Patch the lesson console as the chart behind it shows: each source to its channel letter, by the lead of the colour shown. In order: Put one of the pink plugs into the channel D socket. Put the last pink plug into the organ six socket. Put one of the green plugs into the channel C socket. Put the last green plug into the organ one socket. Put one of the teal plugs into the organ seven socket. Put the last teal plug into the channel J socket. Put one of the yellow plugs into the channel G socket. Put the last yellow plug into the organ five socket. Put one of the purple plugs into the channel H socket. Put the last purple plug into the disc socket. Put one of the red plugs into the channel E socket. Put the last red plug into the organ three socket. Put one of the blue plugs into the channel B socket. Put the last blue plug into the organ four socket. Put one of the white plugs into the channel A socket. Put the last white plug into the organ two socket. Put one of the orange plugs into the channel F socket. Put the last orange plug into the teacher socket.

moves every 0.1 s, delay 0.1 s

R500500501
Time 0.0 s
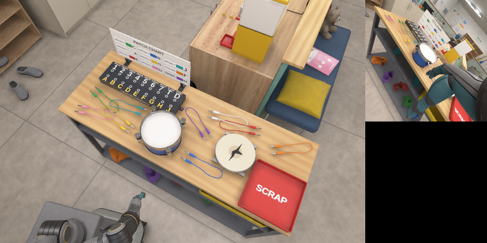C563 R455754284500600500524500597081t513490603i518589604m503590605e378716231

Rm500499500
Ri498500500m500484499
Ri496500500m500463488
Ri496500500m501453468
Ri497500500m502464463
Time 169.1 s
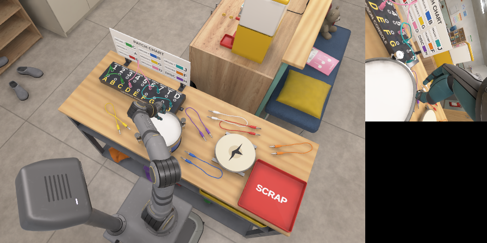C563 R475763391530594487539500592013t513521605i513557605m506536562e485695304

hold
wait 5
B500503500
B500512500
B500526500
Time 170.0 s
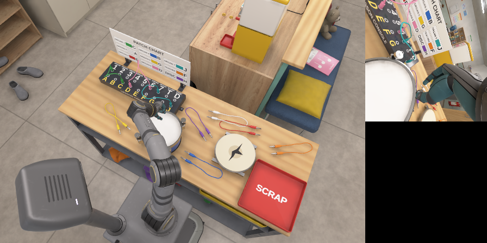C563 R475762392530594486539500592013t513521605i513557605m506536562e485695305

B500539500
B500550499
B500558499
B500563499
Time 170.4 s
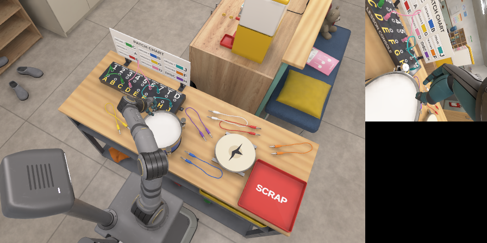C563 R462762399530594487539500592013t513521605i513557605m506536562e472695312

B500565500
R501500500 B500563500
B500558499
B500550499
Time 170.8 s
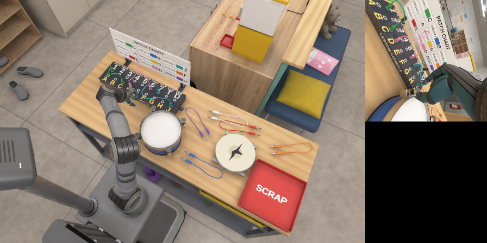C563 R438763412531594486540501592013t513521605i513557605m506536562e449695325

B500540500
B500528500
B500514500
hold
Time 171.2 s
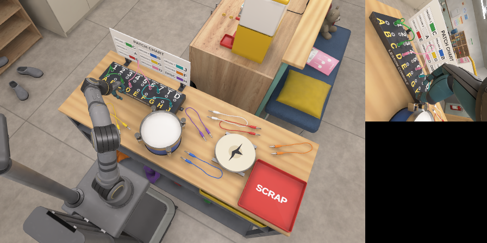C563 R423763421531594486540501592013t513521605i513557605m506536562e433695333

hold
hold
hold
hold
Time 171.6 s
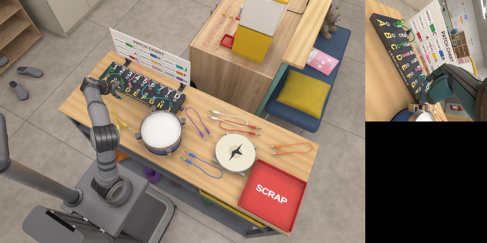C563 R423762421530594486540500592013t513521605i513557605m506536562e433695334

hold
R499508495499503497500
R497518491497505493500
R494529485495509489500
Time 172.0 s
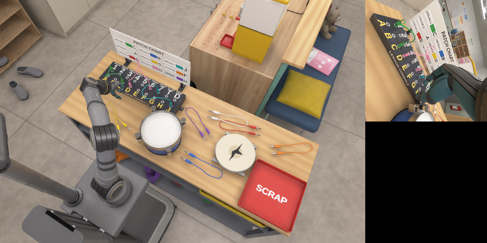C563 R422763421531594486540500592013t513521605i513557605m506536562e433695334

R493537482493511486500
R492543479492513485500
R491546478491514484500
R491548478490514484500
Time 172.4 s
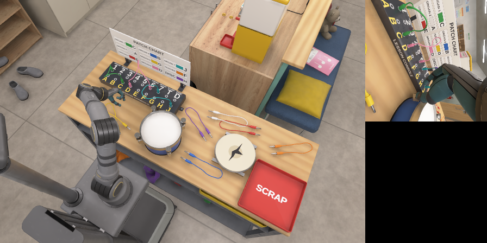C563 R420774415541588476550501586013t513521605i513557605m506536562e431700343

R491548478489513485500
R492546481490512487500e485537539
R494543484492510489500e487536533
R497537490494507493500
